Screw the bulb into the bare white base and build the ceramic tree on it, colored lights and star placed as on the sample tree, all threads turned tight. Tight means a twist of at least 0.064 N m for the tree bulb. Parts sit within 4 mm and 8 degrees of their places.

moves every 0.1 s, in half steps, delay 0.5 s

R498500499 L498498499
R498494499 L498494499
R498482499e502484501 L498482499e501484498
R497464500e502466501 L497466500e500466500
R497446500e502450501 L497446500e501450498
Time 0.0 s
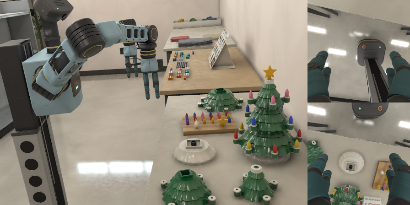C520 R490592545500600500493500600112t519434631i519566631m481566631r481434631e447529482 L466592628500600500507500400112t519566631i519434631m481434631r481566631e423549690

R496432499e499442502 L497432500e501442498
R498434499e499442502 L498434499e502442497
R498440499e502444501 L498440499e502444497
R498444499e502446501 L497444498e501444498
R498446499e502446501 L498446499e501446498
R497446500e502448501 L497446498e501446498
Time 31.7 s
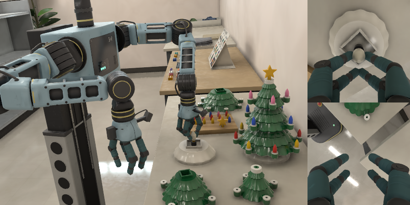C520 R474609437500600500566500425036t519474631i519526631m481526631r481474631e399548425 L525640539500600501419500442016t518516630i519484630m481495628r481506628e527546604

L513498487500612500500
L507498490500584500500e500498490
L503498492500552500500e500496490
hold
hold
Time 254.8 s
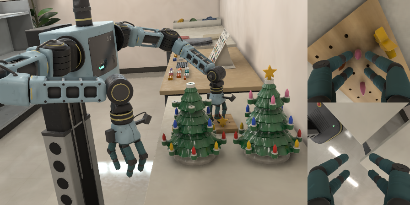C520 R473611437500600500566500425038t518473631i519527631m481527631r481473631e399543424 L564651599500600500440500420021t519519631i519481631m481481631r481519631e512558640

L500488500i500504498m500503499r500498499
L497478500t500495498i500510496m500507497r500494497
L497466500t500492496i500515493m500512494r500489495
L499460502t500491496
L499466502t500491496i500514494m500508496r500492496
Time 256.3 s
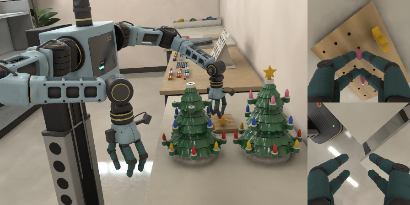C520 R473611437500600500566500425038t518473631i519527631m481527631r481473631e399543424 L564644599500600500440500420008t519513630i519488630m481495628r481507628e510555643

L431398432i500505498m500499500
L431396432t500497499r500501500
L431396432i500504498
L429396431r500501501
L429396431500500503500m500499501
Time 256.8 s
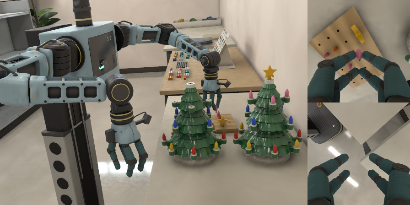C520 R473611437500600500566500425038t518473631i519527631m481527631r481473631e399543424 L556630590501600500441501420009t519514631i519488631m481493629r481508629e508551646

L431396429i500504499
L431396429
L429396431t500498499
L431396432
L429404431
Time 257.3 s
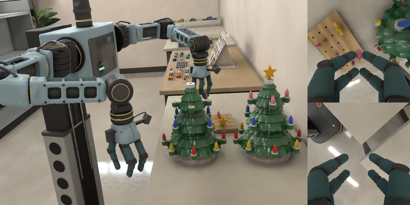C520 R473611437500600500566500425038t518473631i519527631m481527631r481473631e399544424 L541607575501600500441501419010t519514631i519487631m481493629r481510630e510544645

L429432431
L427468427e533476430
L423508423e533486427
L421536419499498502500
L426548426
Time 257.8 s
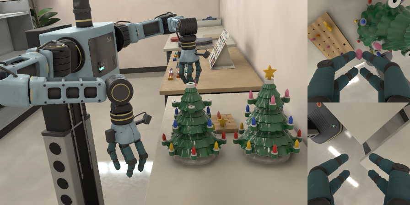C520 R473611437500600500566500425038t518473631i519527631m481527631r481473631e399544424 L530589563501600500441501419010t519514631i519487631m481492630r481510630e514539639

L435546437
L453534456
L469522474
L484512488
hold
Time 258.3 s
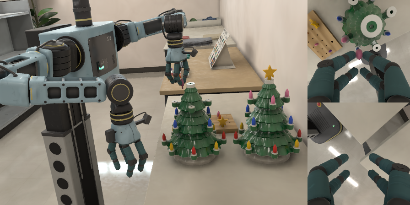C520 R473611437500600500566500425038t518473631i519527631m481527631r481473631e399544424 L515586547500600501441501419010t519514631i519487631m481492630r481510630e521535625

hold
hold
hold
L498508503t500495498i500508497m500504498r500496498
L498516503t500491497i500513495m500509496r500491496
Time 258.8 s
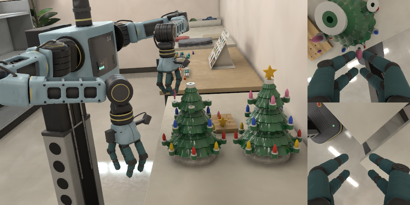C520 R473611437500600500566500425038t518473631i519527631m481527631r481473631e399543424 L508592539500600500442500419010t519514631i519487631m481492630r481510630e524537614

L498522503t500490496i500515493m500510495r500490495
L498524503
L500522503
L500520503
L499514502
hold
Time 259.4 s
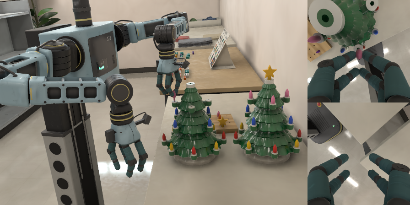C520 R473611436500600500566500425038t518473631i519527631m481527631r481473631e399543424 L508594539500600500441500419009t519513630i519488631m481495629r481507629e524537614

L498502503
hold
hold
hold
hold
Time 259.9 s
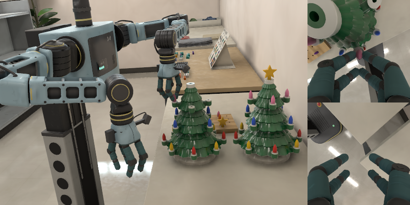C520 R473611436500600500566500425038t518473631i519527631m481527631r481473631e399543424 L508598539500600500441500419008t519513630i519488631m481495629r481507628e525539614

L499502504
hold
hold
L499500504
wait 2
L498500503500502500500t500496498i500508497m500504498r500496498
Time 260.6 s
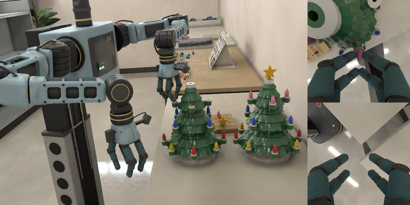C520 R473611436500600500566500425038t518473631i519527631m481527631r481473631e399543424 L508598539500600500441500419008t519513630i519488631m481495629r481507628e525539614

Lt500501500i500501500m500501500r500501500
Lt500502500i500498500m500498500r500502500
L499498502500500500500t500504500i500496500m500496500r500504500
L499490502500498500500t500504500i500495500m500495500r500504500
L500478503
L501452508500496500500t500501500i500497500m500493501r500505501
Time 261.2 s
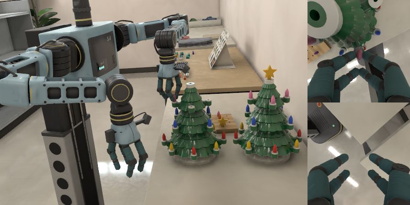C520 R473611436500600500566500425038t518473631i519527631m481527631r481473631e399543424 L508598540500600500441500419009t519513630i519488631m481495629r481507628e525539614

L507432518500490500500i500498500m500492502r500506502
L516436538500478500500t500501501
L528458562500462500500r500504502
L541496584500448500500m500497501
L550530599500438500500
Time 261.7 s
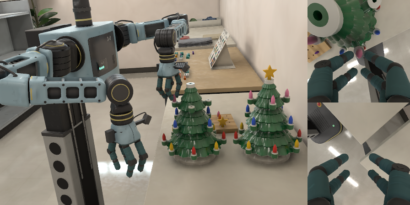C520 R473611436500600500566500425038t518473631i519527631m481527631r481473631e399543424 L508596540500600500441500419019t519518630i519483631m481490629r481512629e524539614

L556554608502432501500r500501500e453524605
L557566609502430501500
L555578605501432498500
L553588601501436498500
L552596597501438498500
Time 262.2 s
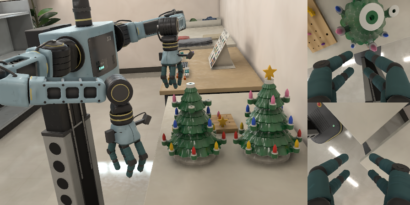C520 R473611436500600500566500425038t518473631i519527631m481527631r481473631e399543424 L513588549500600499460500408021t519519631i519481631m481482631r481518631e522536624

L551602594501440498500
L552604593501442498500
L552606593501442498500
L552606593501442498500
L552606593501442498500
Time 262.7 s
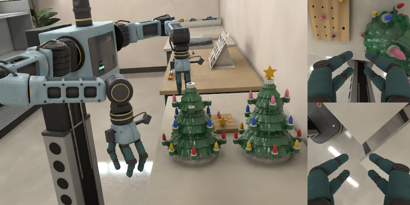C520 R473611437500600500566500425038t518473631i519527631m481527631r481473631e399543424 L524602570500600499505499400021t519519631i519481631m481481631r481519631e511542644

L555606593501442498500
L555604590501444498500
L546590578501452498500
L535572562502462497500
L522546540
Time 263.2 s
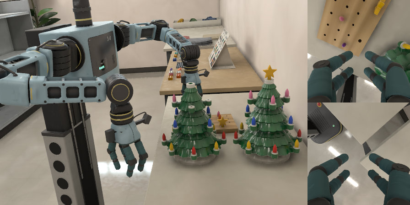C520 R473611437500600500566500425038t518473631i519527631m481527631r481473631e399543424 L535623588499600499544500410022t519519631i519481631m481481631r481519631e502547653

hold
L504508508500496497500
hold
hold
hold
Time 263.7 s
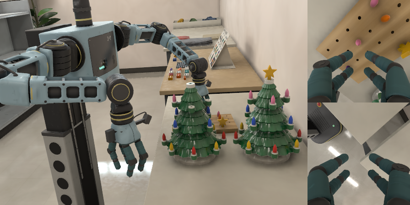C520 R473611437500600500566500425038t518473631i519527631m481527631r481473631e399543424 L544641603499600500571501430022t519519631i519481631m481481631r481519631e500551655

hold
hold
L498498499
L498498496
hold
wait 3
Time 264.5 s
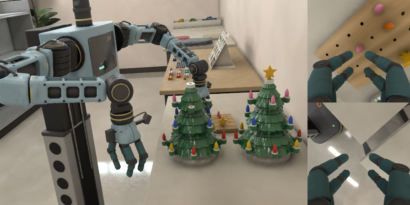C520 R473611437500600500566500425038t518473631i519527631m481527631r481473631e399543424 L545643605500600500574500432022t519519631i519481631m481481631r481519631e499552655

L498508499
L498520499e513500490
L500532500
L500540500
L499538502
L499530502
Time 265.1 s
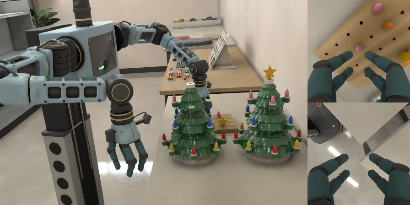C520 R473611437500600500566500425038t518473631i519527631m481527631r481473631e399543424 L545643604500600500573500432022t519519631i519481631m481481631r481519631e500552654

L497518500
hold
hold
hold
hold
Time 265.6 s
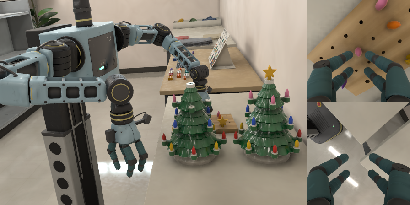C520 R473611437500600500566500425038t518473631i519527631m481527631r481473631e399544424 L545650604500600500573500432022t519519631i519481631m481481631r481519631e502553652

L499500502t500494500i500505500m500505500r500495500
L498500503500502500500
L498500503500500500500t500494500i500505500m500505500r500495500
Lt500496500i500505500m500505500r500495500
L499498502t500496498i500505498m500505498r500496498
L499496502500502500500t500493497i500510496m500509496r500491496
L499488502500500500500t500490495i500515493m500513494r500488494
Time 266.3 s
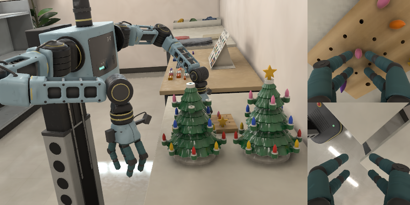C520 R473611437500600500566500425038t518473631i519527631m481527631r481473631e399544424 L545651604500600500573500432020t519518631i519482631m481482631r481518631e503553651

L499478502t500491496
L498466499i500515494r500492497
L498460499
L498466499
hold
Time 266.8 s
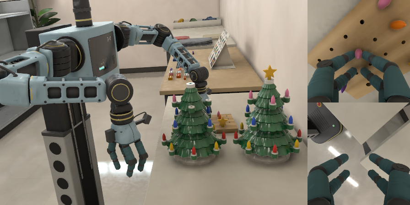C520 R473611437500600500566500425038t518473631i519527631m481527631r481473631e399544424 L545651604500600500573500432009t519512631i519486631m481490630r481510630e503553652

hold
hold
hold
L498480486500492500500t500492498i500513495m500505498r500495498
L500458467500482500500t500494498i500511496m500503499r500497499
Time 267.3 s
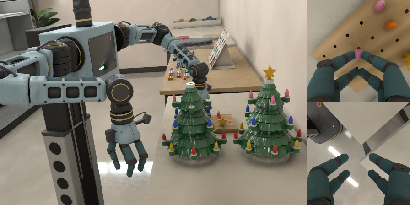C520 R473611437500600500566500425038t518473631i519527631m481527631r481473631e399544424 L545645604500600500573500432008t519511630i519487631m481494628r481506628e501552653

L499432439500468500500t500495499i500509497m500501500r500499500
L499416416500458500500t500496499i500507497m500501500r500500499
L500406402500450500500t500497499m500499500r500501500
L500402394500446500500i500506498
L499400393500446500500i500505498m500499500r500501501
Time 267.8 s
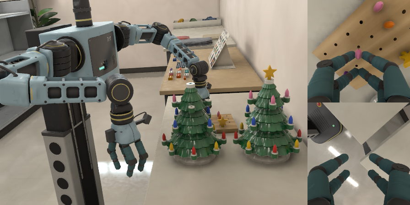C520 R473611437500600500566500425038t518473631i519527631m481527631r481473631e399544424 L545643603500600500575500434008t519512631i519487631m481494628r481506628e501551654

L499400393499444502500t500497499
L500400394499444502500m500499501r500501501e553474434
L499400396499444502500e551470430
L499400396500444500500i500505499r500501500e551468423
L499402396500444500500m500499500e546466417
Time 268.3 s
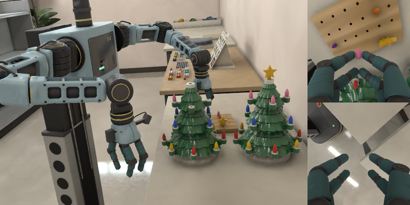C520 R473611437500600500566500425038t518473631i519527631m481527631r481473631e399544424 L546626586501600500591500459009t519512631i519487631m481492629r481508629e506549649

L500402394500444500500i500504499
L500404394499444502500
L499406393499442502500
L499412393498442499500t500498499
L498436400498444499500
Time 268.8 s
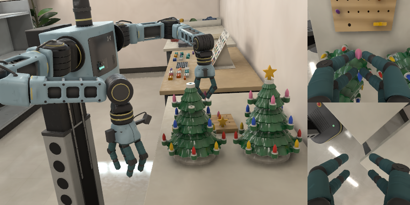C520 R473611437500600500566500425038t518473631i519527631m481527631r481473631e399543424 L546605563500600500600500500010t519512631i519486631m481491630r481509630e518543634

L498466410498450499500
L497506428498458499500
L498534443498468499500
L498542463498478499500
L499534479498486499500
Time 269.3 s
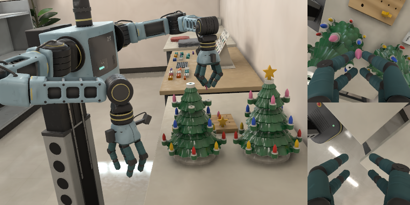C520 R473611437500600500566500425038t518473631i519527631m481527631r481473631e399544424 L547588543500600501594500535010t519513631i519486631m481491630r481510630e523537618

L499520492
hold
hold
hold
hold
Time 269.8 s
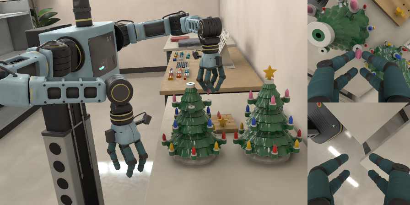C520 R473611436500600500566500425038t518473631i519527631m481527631r481473631e398544424 L547591530500600501582500557010t519513631i519486631m481491630r481510630e526537604

hold
hold
L498498506
hold
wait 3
L499506502t500495498i500509496m500504498r500496498
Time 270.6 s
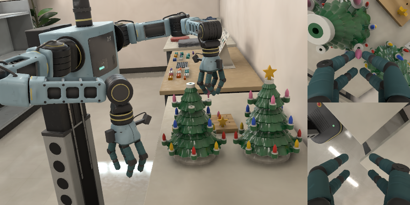C520 R473611436500600500566500425038t518473631i519527631m481527631r481473631e398544424 L547592529500600500581500559010t519513631i519486631m481491630r481510630e526538603

L499514502t500491497i500514494m500509496r500491496
L499522502t500491496i500516493m500510495r500490495
L499524502r500492497
L499524502t500491497
L499520502t500491497m500507497
L499514504
hold
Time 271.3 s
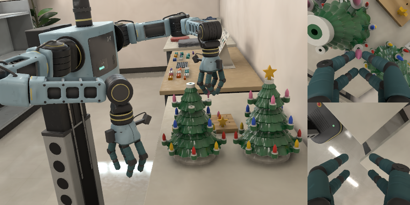C520 R473611436500600500566500425038t518473631i519527631m481527631r481473631e398544424 L547593529500600500581500559009t519512631i519487631m481493628r481507628e526538603

hold
hold
hold
hold
L499500502500502500500t500495498i500508497m500504498r500496498
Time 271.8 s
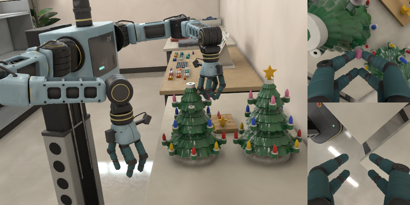C520 R473611436500600500566500425038t518473631i519527631m481527631r481473631e398544424 L547598529500600500581500559008t519512631i519487631m481494628r481506628e526540603

Lt500500501i500499500m500501500r500501500
Lt500502500i500498500m500498500r500502500
L499498502t500504500i500496500m500496500r500504500
L498490503500498500500t500506499i500494500m500492501r500507501
L499478504t500506500m500491502r500508502
